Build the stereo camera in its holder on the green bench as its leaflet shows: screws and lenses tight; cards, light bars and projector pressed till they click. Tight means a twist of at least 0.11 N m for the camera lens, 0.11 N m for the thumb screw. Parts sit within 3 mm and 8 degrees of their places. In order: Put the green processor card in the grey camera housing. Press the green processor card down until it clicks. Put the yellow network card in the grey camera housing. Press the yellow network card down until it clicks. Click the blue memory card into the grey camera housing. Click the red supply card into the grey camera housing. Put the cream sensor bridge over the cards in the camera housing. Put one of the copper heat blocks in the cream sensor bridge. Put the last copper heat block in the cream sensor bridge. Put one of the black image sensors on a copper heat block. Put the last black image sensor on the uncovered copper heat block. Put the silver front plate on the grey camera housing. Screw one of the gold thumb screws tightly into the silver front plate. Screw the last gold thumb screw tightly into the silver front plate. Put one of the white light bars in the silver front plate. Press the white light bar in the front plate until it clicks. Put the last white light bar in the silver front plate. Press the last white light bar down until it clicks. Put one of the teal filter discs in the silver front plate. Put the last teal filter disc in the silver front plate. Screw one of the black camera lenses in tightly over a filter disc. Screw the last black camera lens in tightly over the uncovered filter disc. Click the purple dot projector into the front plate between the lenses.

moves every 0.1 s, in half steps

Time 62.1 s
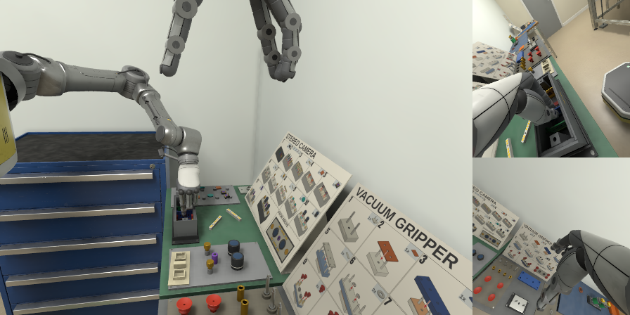C519 R497502334500600500598500518104t509490633i525612635m507613635r489613631e432491264 L464618457497600501476499597000t517457635i518445635m507451568r489454560e404527534

L498504500t501492497i501507497
Lt500499499i500499500
Lt500500499i500499500
Li500499500
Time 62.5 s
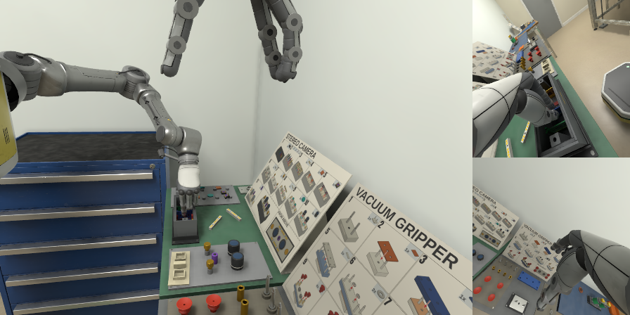C519 R497502334500600500598500518104t509490633i525612635m507613635r489613631e431491264 L464618457497600501476498597000t517458635i518444636m507451568r489454560e404527534

Lt500499500i500499500
Lt500502500i500497500
Lt499506500i499492500m500501503r500501503
Lt499507500i499492500m500501504r500502506
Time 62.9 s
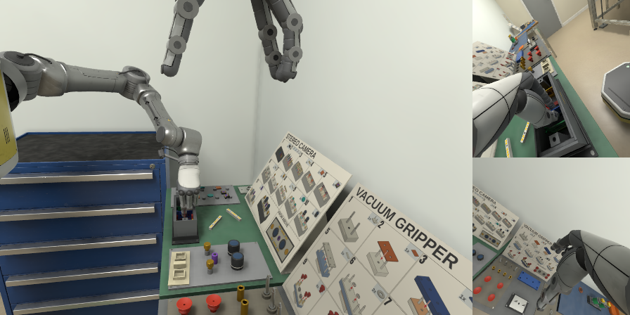C519 R498502334500600500598500518104t509490633i525612635m507613635r489613631e431491264 L464619457497600501476498597000t517461634i518440635m507451569r489454561e404527534

Lt499504500i499495500m500501508r500502508
L498494500t500499500m500500505
L498480500m500499504r500501505
L498462500t500499500m500500502r500500506e500476502
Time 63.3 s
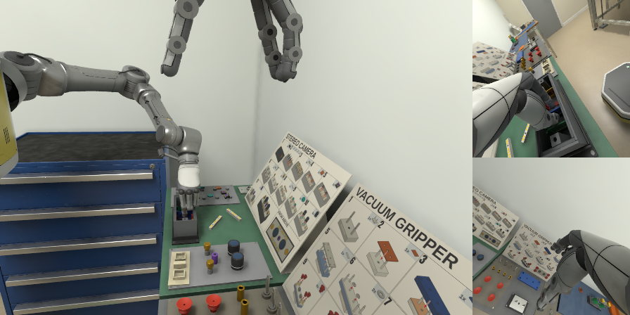C519 R498502334500600500598500518104t509490633i525612635m507613635r489613631e431491264 L464617457497600501476498597004t516464634i517435636m507452576r489456569e403527534

L496450504m500500502r500500503e500466502
L494446508t500502500i500499500m500500502
L493456524m500500502r500500499
L489468540500502500500t500501500
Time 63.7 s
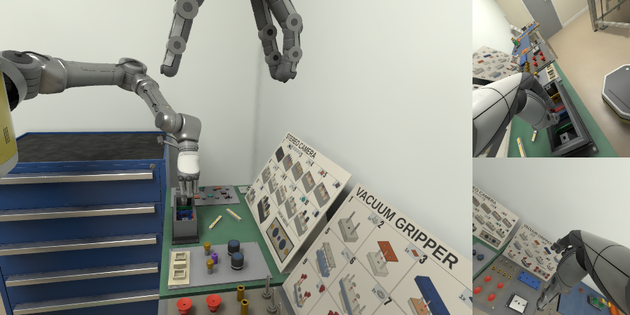C519 R497502334500600500598500518104t509490633i525612635m507613635r489613631e431491264 L463607459497600501476498597005t516465634i517434636m507452579r489456572e401519536

L484482565500504498500m500501501
L481490581m500501501
L479500589498504498500
L481508587498504498500
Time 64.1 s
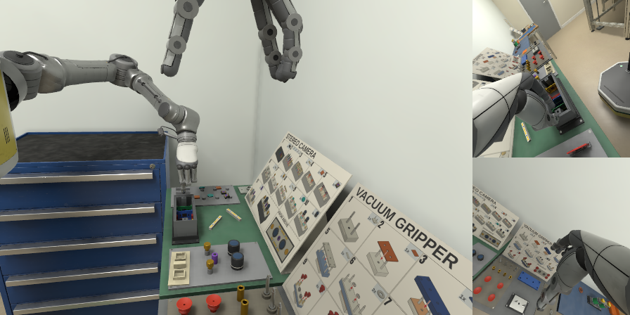C519 R497502334500600500598500518104t509490633i525612635m507613635r489613631e431491264 L460605475499600500479499598005t516465634i517434636m507453580r489456572e390517541

L485518575e474502511
L488524556502502500500
L491530536502502500500
L495532520
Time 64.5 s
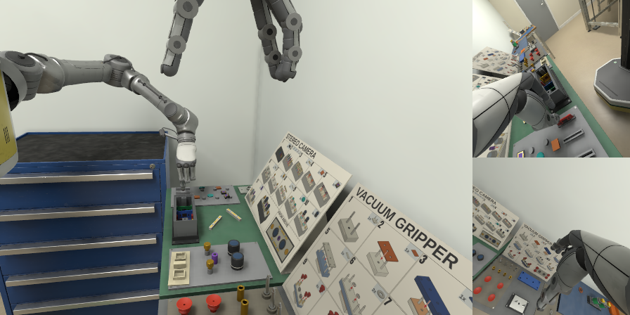C519 R497502334500600500598500518104t509490633i525612635m507613635r489613631e431491264 L458609487500600500481500598005t516465634i517434636m507453580r489456572e385518543

L494522508
L496508502
hold
L498500498
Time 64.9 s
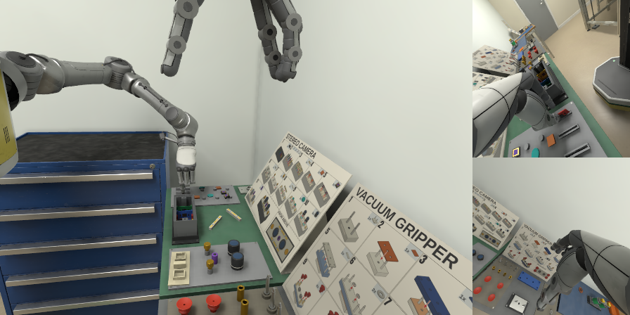C519 R497502334500600500598500518104t509490633i525612635m507613635r489613631e431491264 L457613489500600500481500598005t516465634i517434636m507453580r489456572e385520543

hold
hold
hold
L498512500
L498528500498502498500
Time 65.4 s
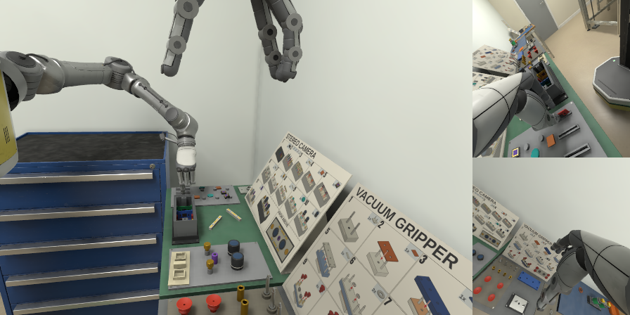C519 R497502334500600500598500518104t509490633i525612635m507613635r489613631e431491264 L457614489500600500481500598005t516465634i517434636m507453580r489456572e385520543

L498532500
L498524500
L498514498
hold
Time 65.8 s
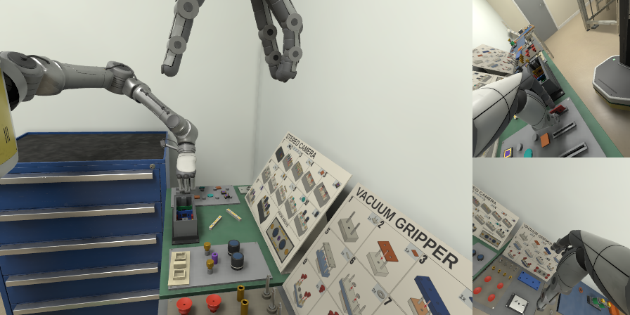C519 R498502334500600500598500518104t509490633i525612635m507613635r489613631e431491264 L457620489500600499482501598005t516465634i517434636m507453580r489456572e386524542

hold
Lt500498500i500502500
Lt501495500i500505500
Lt501495500
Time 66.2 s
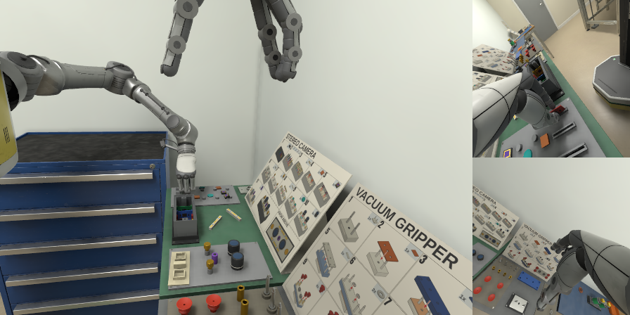C519 R497502334500600500598500518104t509490633i525612635m507613635r489613631e431491264 L457620489500600499482501598001t516462634i517437636m507453580r489456572e386524542

Lt501495500i501505500
Lt501495500i501505500
Lt501495500i501505500
Lt501495500i500504500
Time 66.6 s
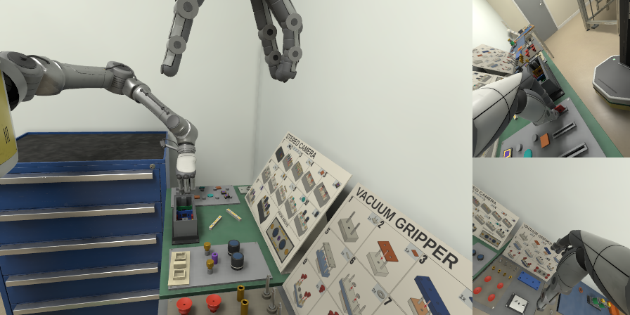C519 R497502334500600500598500518104t509490633i525612635m507613635r489613631e431491264 L457620489500600499482501598000t517458635i518441636m507453580r489456572e386524542

Lt500497498i500504498r500500499
Lt500495498i501507497m500500497r500500497
Lt500494497i501506497r500500497
Lt501492497i501502498m500500496r500500497
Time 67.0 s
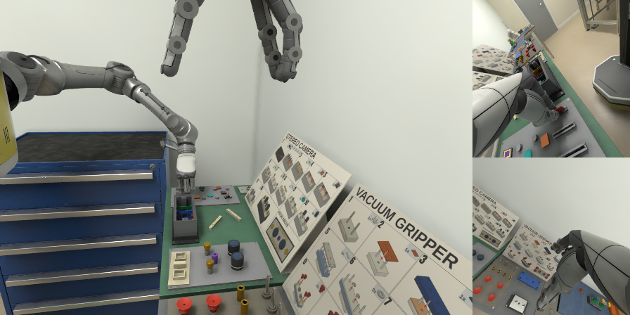C519 R498502334500600500598500518104t509490633i525612635m507613635r489613631e431491264 L457620489500600499482501598000t517459635i518446635m507453577r489456569e386524542

L498496500t501492498m500500497r500500497
L498476500t501492498i500502499m500500497r500500497
L498456498t501492498m500500497r500500497
L500448492e500468502
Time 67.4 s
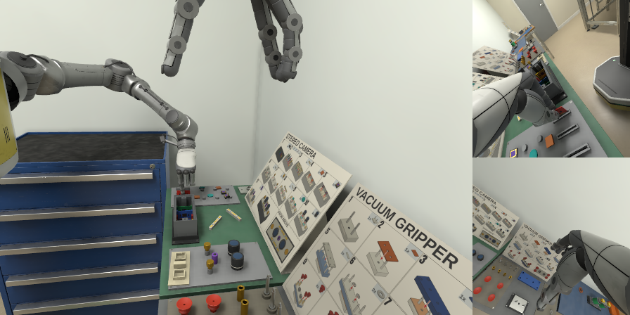C519 R498502334500600500598500518104t509490633i525612635m507613635r489613631e431491264 L457615489501600500482500598000t517459635i518446635m507453574r489456565e385522543

L501448484500498500500m500500497r500499498
L503450474
L505454462500498502500
L508460452500496502500
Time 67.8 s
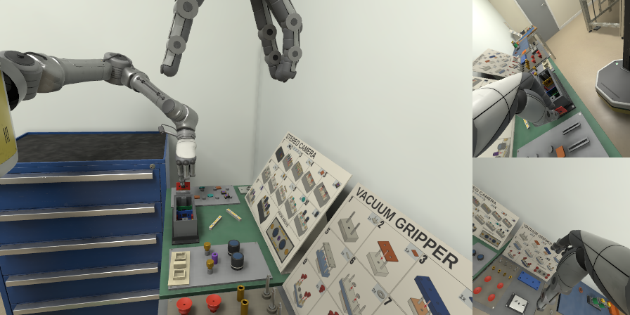C519 R497502334500600500598500518104t509490633i525612635m507613635r489613631e431491264 L458604482500600500480500598000t517459635i518446635m507453571r489455563e385516543

L510464442
L513470429500498498500
L515474417500496498500e547496480
Re508506504 L515480409500496500500e553498474
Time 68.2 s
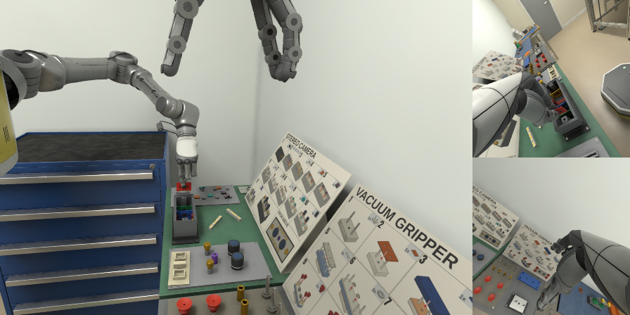C519 R497502334500600500598500518104t509490633i525612635m507613635r489613631e431491263 L462598467500600500477500597000t517459635i518446635m507453571r489455563e392514540

L515488409500496500500e561504470
L513502419
L512512436498498498500
L505526460
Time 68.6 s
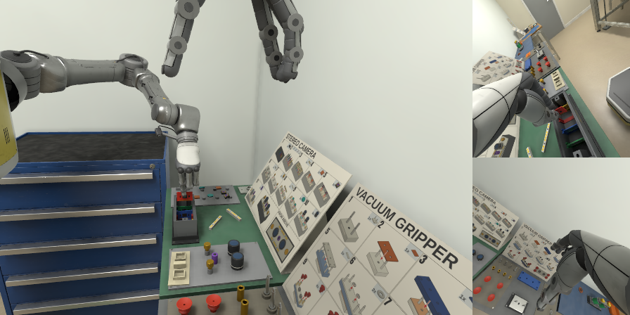C519 R498503334500600500598500518104t509490633i525612635m507613635r489613631e432492264 L465599452500600500476499597000t517459635i518446635m507453571r489455563e403516534

L499532480
L498524492
L498510498500498500500
hold
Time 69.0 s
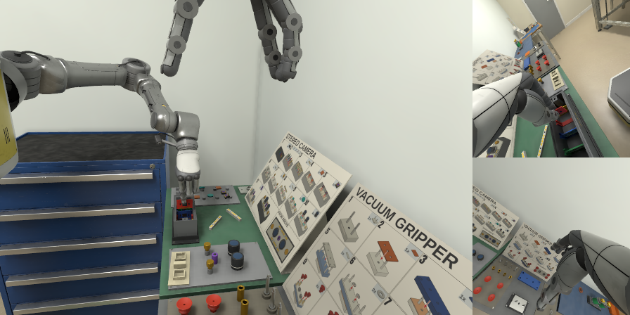C519 R497502334500600500598500518104t509490633i525612635m507613635r489613631e432492264 L465604449499600500475500597000t517459635i518446635m507453571r489455563e405520533

hold
L498498502500500498500i500501499m500499500r500499499
hold
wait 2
L498504502
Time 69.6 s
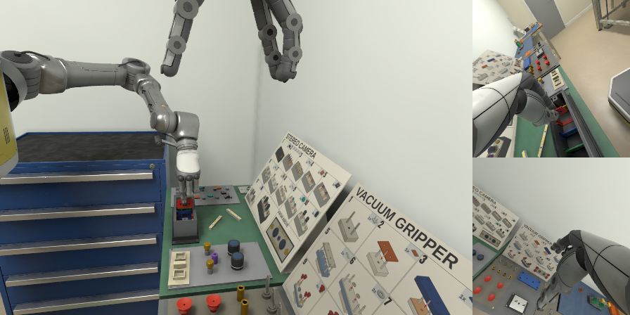C519 R497502334500600500598500518104t509490633i525612635m507613635r489613631e432492264 L465604449500600500475500597000t517459635i518445635m507452571r489454562e405520533

L498508502
L496516502
L496522500
L498520500
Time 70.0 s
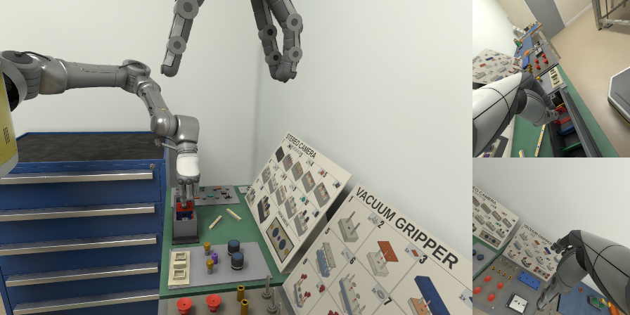C519 R497502334500600500598500518104t509490633i525612635m507613635r489613631e432492264 L465607449500600500475500597000t517459635i518445635m507452571r489454562e405522533

L500514500
L498510500
L496508500
L496508500
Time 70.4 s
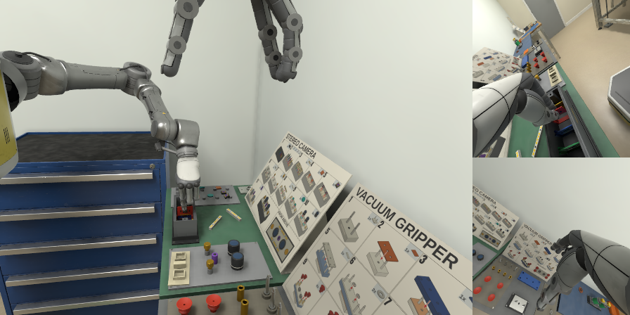C519 R498502334500600500598500518104t509490633i525612635m507613635r489613631e432492264 L465610449500600500475500597000t517459635i518445635m507452571r489454562e406524533

L498508500
hold
hold
hold
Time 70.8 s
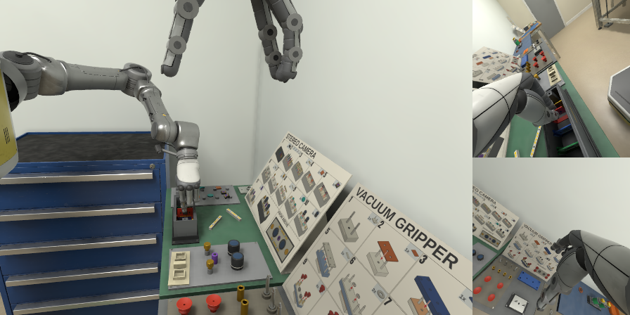C519 R498502334500600500598500518104t509490633i525612635m507613635r489613631e432492264 L465611449500600500475500597000t517459635i518445635m507452571r489454562e406525532

L496508500t503483494i501507497r500500501
L496518502t504474489i503516492
L498524502t505469485i505521488m500500499r500500499
L498524502t504471486i504523487m500500498
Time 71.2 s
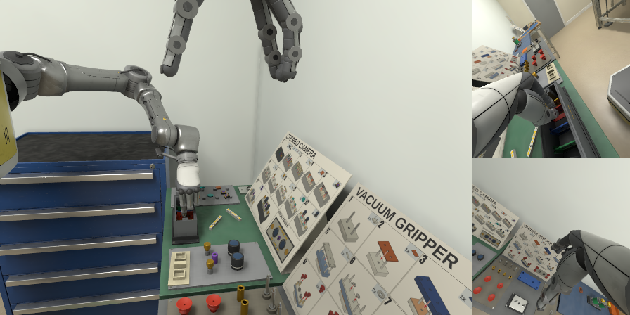C519 R497502334500600500598500518104t509490633i525612635m507613635r489613631e432492264 L465615450500600500475500597000t518455634i518444635m507452570r489454562e406527532

L498520500t504471487i504527487r500499498e510510492
L498516498t504472487m500499498
L498512498t504472487
L498512498t504471487r500500499
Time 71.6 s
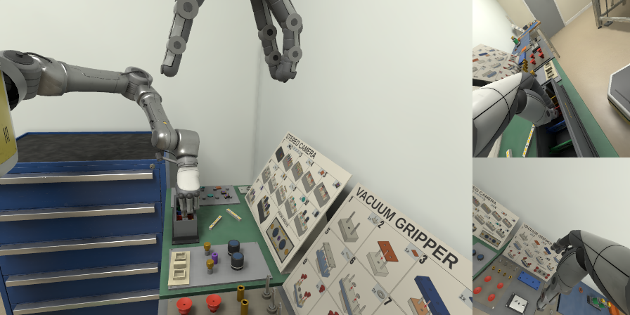C519 R497502334500600500598500518104t509490633i525612635m507613635r489613631e432491264 L465618450500600500475500597000t517456634i518444635m507451568r489453561e407528532

L498510500t504471486i505526487
Lt504471486
Lt504471486
L498508500t504471486
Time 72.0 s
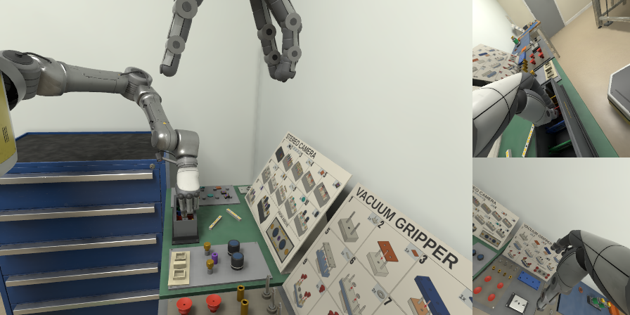C519 R497502334500600500598500518104t509490633i525612635m507613635r489613631e432492264 L465618450500600500475500597000t517456634i518445635m507451568r489454560e407528531

Lt504471486
L498510500t504471486
L498512500t504471486
Lt504471486
L498512500t504471486
Lt504471486
Lt504471486
Lt503472488i505527486
Lt503472488
Lt503472487
L498508500t503471487
L498504502t503478491i504521490
L498502502t501492498i501507498
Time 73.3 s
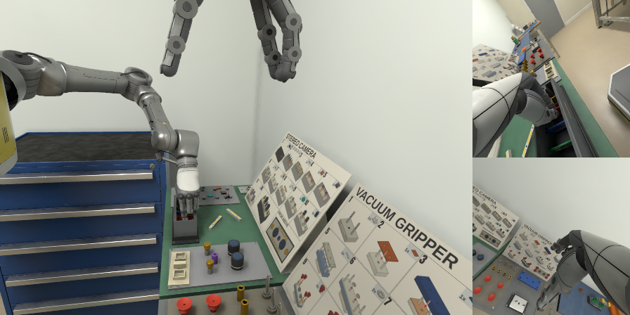C519 R497502334500600500598500518104t509490633i525612635m507613635r489613631e432492264 L465618450500600500475500597000t517457634i518445635m507451568r489454560e407528531

Lt500501500i501500500
L498504500i500500499
Lt500501500i500499500
hold
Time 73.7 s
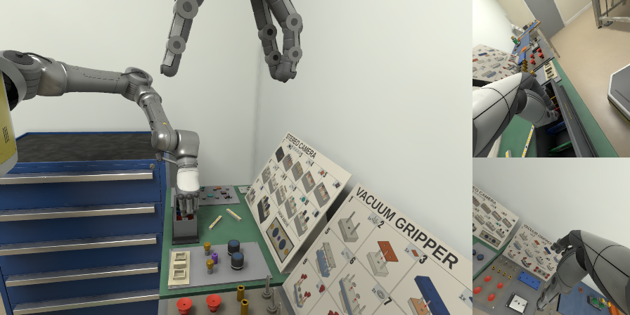C519 R497502334500600500598500518104t509490633i525612635m507613635r489613631e432492264 L465618449500600500475500597000t517460635i518445635m507451568r489454560e407529531

Lt500501499i500495499
Lt499504499i498488499m500501503r500501503
Lt499505499i498487498m500502507r500502506
Lt499503500i498492500m500501504r500503507
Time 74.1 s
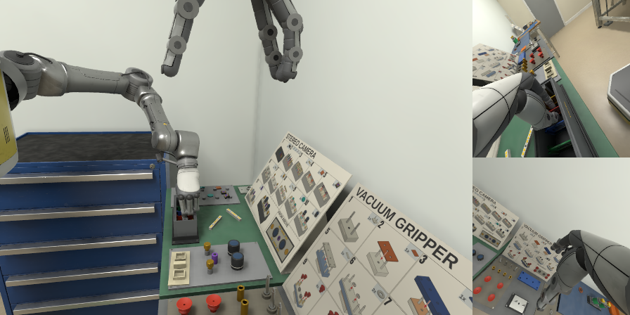C519 R498502334500600500598500518104t509490633i525612635m507613635r489613631e432491264 L465619450500600500475500597002t516463634i517437634m507452571r489455563e407529531

L498494500m500502505r500501506
L498474498t500499500i499497502m500502504r500501505
L498452498t500499500m500501504r500500503
L498440500i500501500r500500502
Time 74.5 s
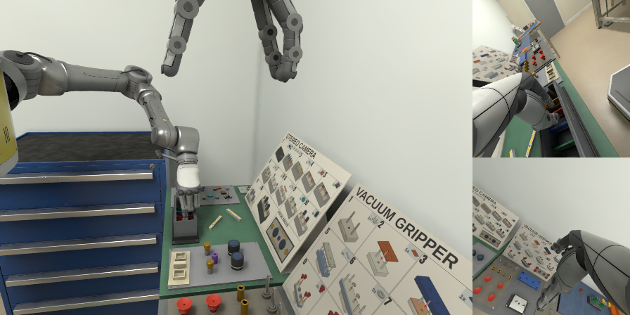C519 R498502334500600500598500518104t509490633i525612635m507613635r489613631e432491264 L465614450500600500475500597004t516464634i517433635m507455577r489457570e406526532

L496442500i500502500m500499502
L498462500i500502500
L498486500m499499502
hold
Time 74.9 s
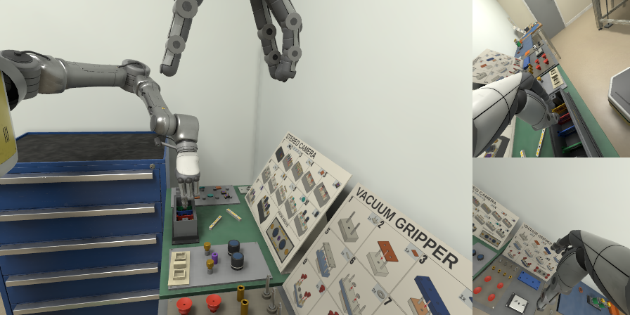C519 R497502334500600500598500518104t509490633i525612635m507613635r489613631e432491264 L465606450500600500475500597003t516464634i517435635m507454579r489456571e405521533

hold
hold
hold
Lt500501501i500498501
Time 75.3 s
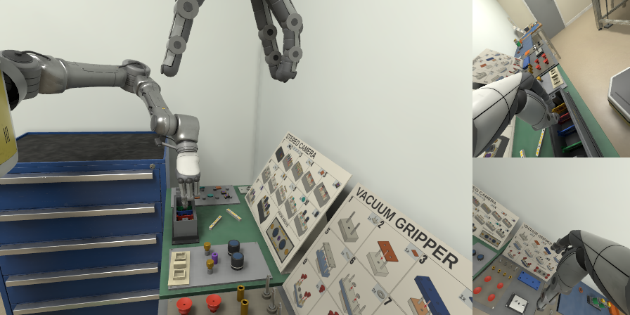C519 R497502334500600500598500518104t509490633i525612635m507613635r489613631e432491264 L465606450500600500475500597003t516464634i517435635m506453580r489456571e405521533

Lt498511503i499486503
Lt495527502i498470502
Lt494538499i499461498
Lt495534496i501468496
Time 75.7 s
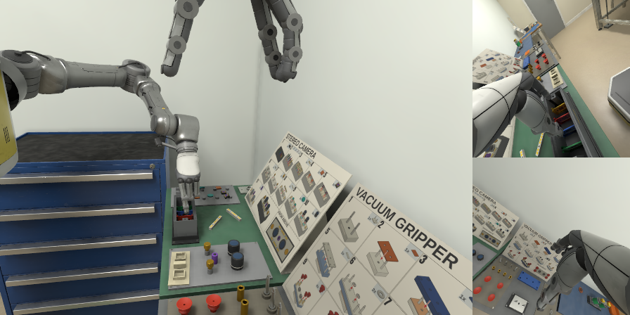C519 R498502334500600500598500518104t509490633i525612635m507613635r489613631e432491264 L465606450500600500475500597044t512489637i515405638m506453580r489456571e405521533

Lt497521496
hold
hold
hold
L498488490t501494501i500503501
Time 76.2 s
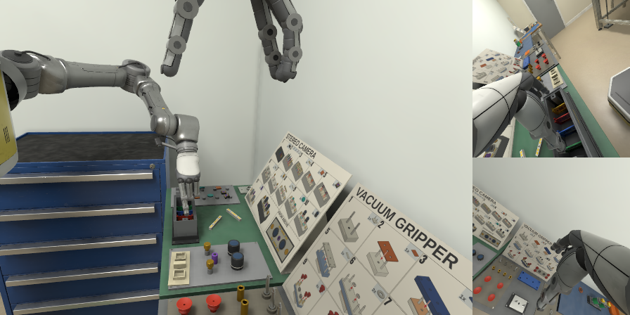C519 R498502334500600500598500518104t509490633i525612635m507613635r489613631e432491264 L465606450500600500475500597073t509510633i517388634m506453580r489456571e405521533

L499478480500502500500t501490501i499507501
L501480468t502488501i500510501e523490485
L501490460500502500500t502489500i500510500
L500496456500502500500t502490497i500509500
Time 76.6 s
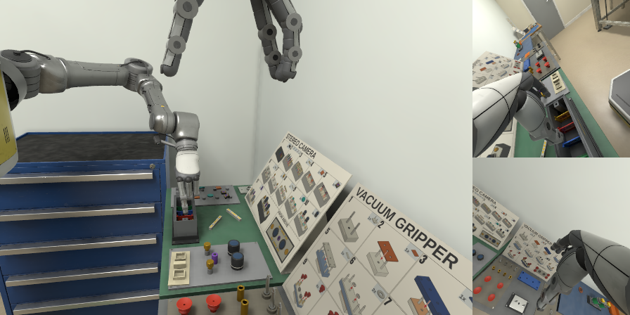C519 R497502334500600500598500518104t509490633i525612635m507613635r489613631e432491264 L466603444500600500476500597054t511497634i517399636m506453580r489456571e409520531

L502498456500504500500t502490494i500509497
L502502458t503490491i500510494
L500502456500504500500t503490491i500510490
L500504456t502491494i500509491
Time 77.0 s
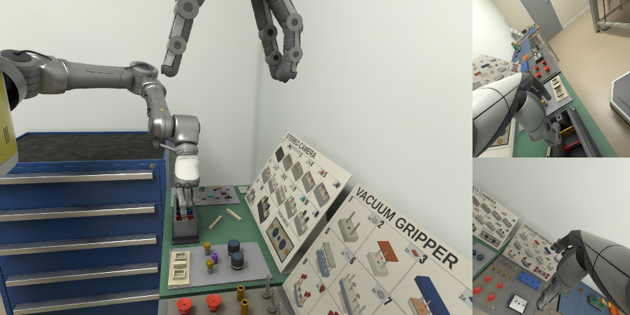C519 R498502334500600500598500518104t509490633i525612635m507613635r489613631e432491264 L466603434499600501478499598033t514483625i517413629m506453580r489456571e415523526

L502504458498502498500t501492497i500509494
L500504458498504498500i501509498
L500504458i501510500
L500506458500504500500t500498500i500505500
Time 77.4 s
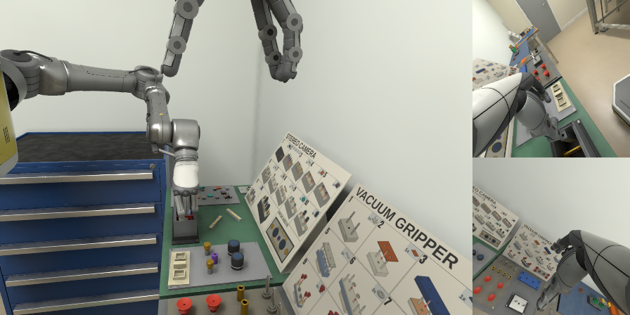C519 R498502334500600500598500518104t509490633i525612635m507613635r489613631e432491264 L467604425500600500481500598020t515475622i517425624m506453580r489456571e420526521

L500508458t501497500i501505500
L500508458500502500500t501494500i501504500e529512467
L503508460500504498500t501496500e527508469
L503510460t501496500i500502500
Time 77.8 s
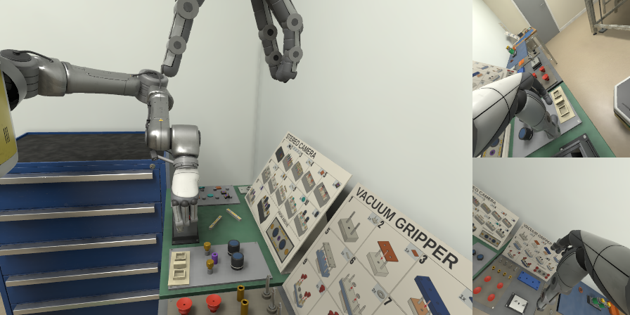C519 R498502334500600500598500518104t509490633i525612635m507613635r489613631e432492264 L468606416500600500483500599012t516470622i518430624m506453580r489456571e426529514

L501514460500504500500t500499500i500503499
L501516462t500494499i500507498m500500498r500500498
L501518462498502498500t500498500i499500500m500500501r499500500
L499522466498502498500t500497499i500502499m501500500r500500499
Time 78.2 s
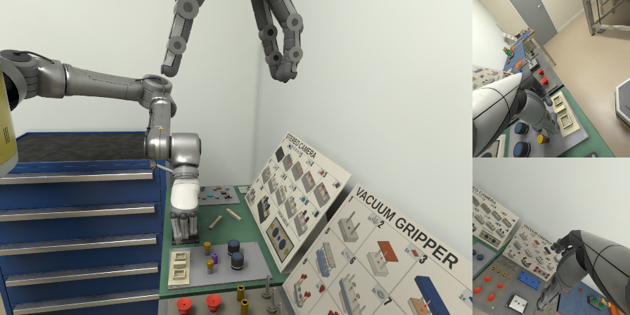C519 R498502334500600500598500518104t509490633i525612635m507613635r489613631e432492264 L469610407500600500485500599006t517466622i518434623m506453579r489456570e431533507

L499528472t500501501i500497501m500499502r500500501
L499532480500502500500
L500532488m500500501
L498520494
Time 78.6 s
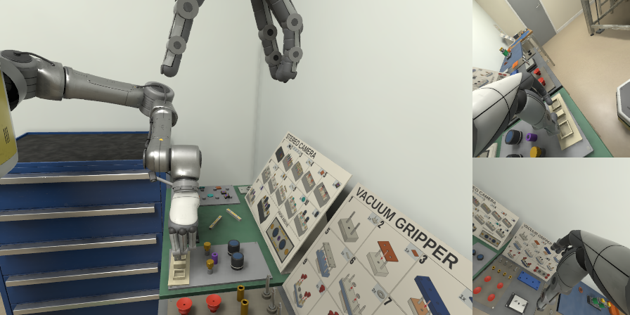C519 R498502334500600500598500518104t509490633i525612635m507613635r489613631e432492264 L469617402499600500487500599009t517467622i518431624m507453580r489456571e433538503

L496508500
hold
hold
hold
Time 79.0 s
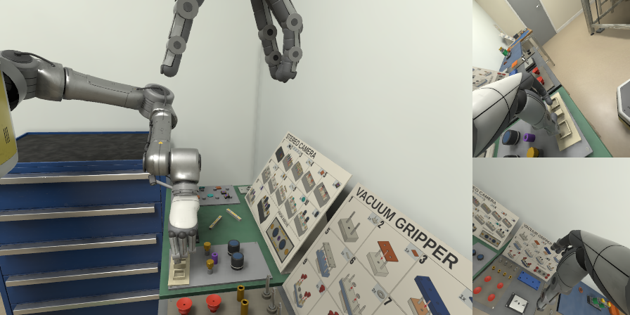C519 R497502334500600500598500518104t509490633i525612635m507613635r489613631e432492264 L469618402500600500486500599009t517467622i518431624m507453581r489456571e432540502

L498514502500502498500
L496530504
L496532504
L496524504
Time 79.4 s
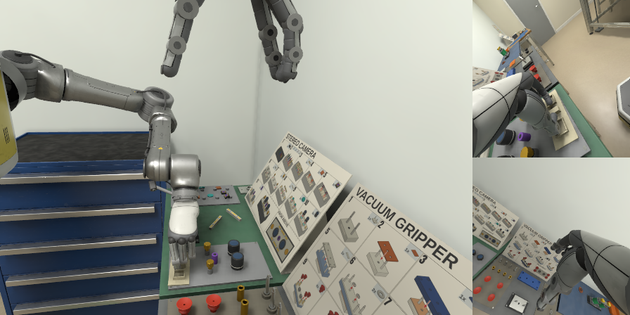C519 R498503334500600500598500518104t509490633i525612635m507613635r489613631e432492264 L469623402500600500487500599009t517467622i518431624m507453581r489456571e432543502

L496514502
hold
Lt501497500i500503500
Lt501496501i500504501
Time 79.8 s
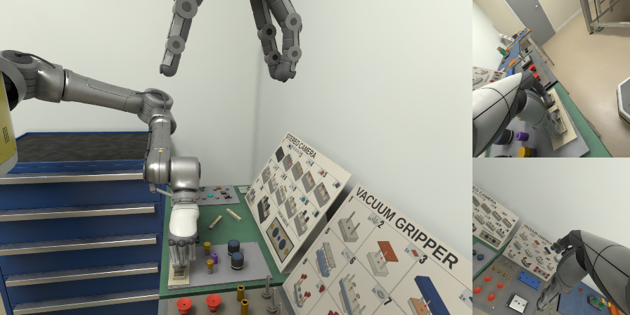C519 R497502334500600500598500518104t509490633i525612635m507613635r489613631e432492264 L469624402501600500487500599007t517466622i519432623m507453581r489456571e432544502

hold
Lt500496501i500504501
Lt501496500i501505500
Lt500499500i500501500
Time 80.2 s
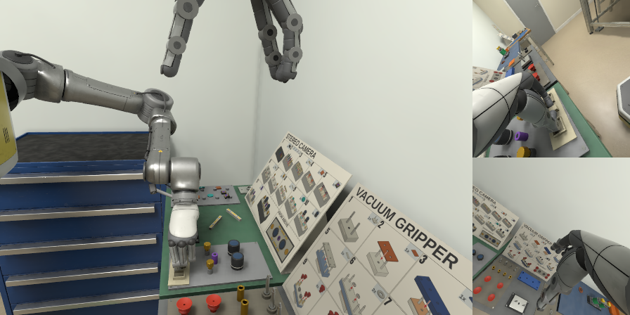C519 R498503334500600500598500518104t509490633i525612635m507613635r489613631e432492264 L469624402500600500487500599001t518462622i519436624m507453580r489456571e432544502

Lt500495498i501505497m500500498r500500499
Lt501490496i502510494m500500496r500500497
Lt501487495i502513493
Lt501488496i502512494m500500496r500500497
Lt501488496m500500497r500500497
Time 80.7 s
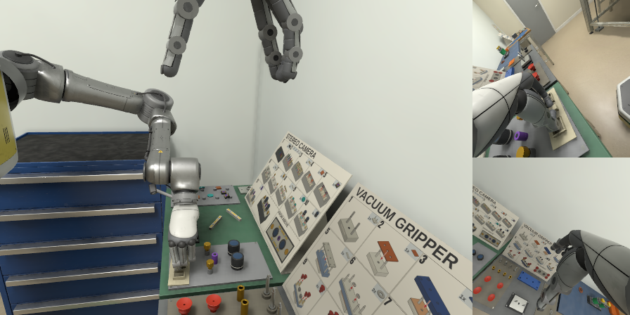C519 R498502334500600500598500518104t509490633i525612635m507613635r489613631e432492264 L469624402500600500487500599000t518461621i519438623m507453577r489456568e432544502

Lt501488496m500500497r500500497
Lt501488496m500500497r500500497
Lt501488496m500500497r500499497
Lt501488496m500500497r500499497
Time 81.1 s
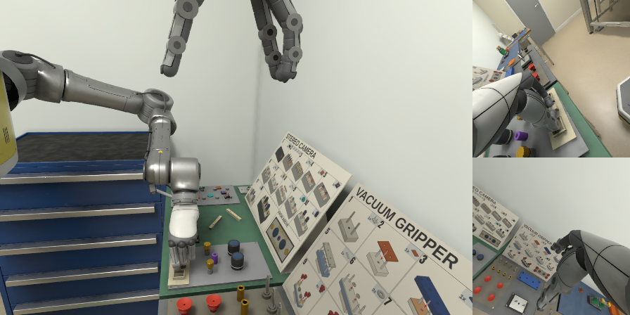C519 R497502334500600500598500518104t509490633i525612635m507613635r489613631e432492264 L469624402500600500487500599000t518461621i519438623m507453572r489456564e432544502

L498490502t501488496m500500497r500499497
L496468504t501488496m500499497r500499498
L496450510t501488496
L495444518500498500500t501488495m500499499r500498499
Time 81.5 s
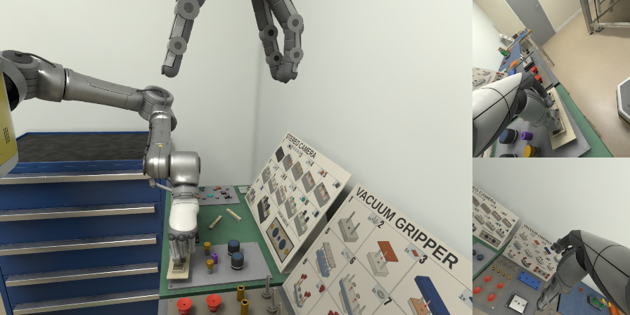C519 R498503334500600500598500518104t509490633i525612635m507613635r489613631e432492264 L469619403501600500487500599000t518460622i519438623m507452568r489455561e431540503

L495444526502498500500t501488495m500499499
L495448534t501488495
L494456544502498502500t501488495e487452530
L492460554t501488495e481452535
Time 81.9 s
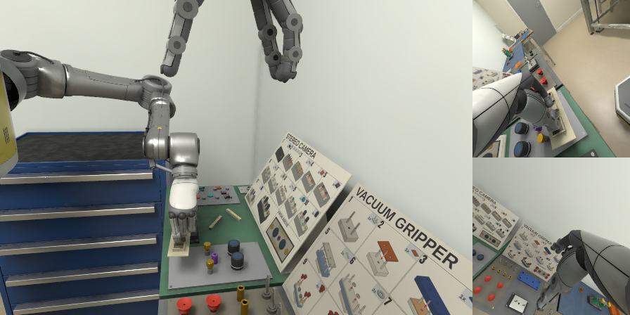C519 R498502334500600500598500518104t509490633i525612635m507613635r489613631e432491264 L468608410501600502486499599000t518460622i519438623m507451567r489453560e429531510

L490466564502498502500t501488495e472458543
L491472570t501488495e468462543
L489476578504498500500t501488495
L489480588504498500500t501488495
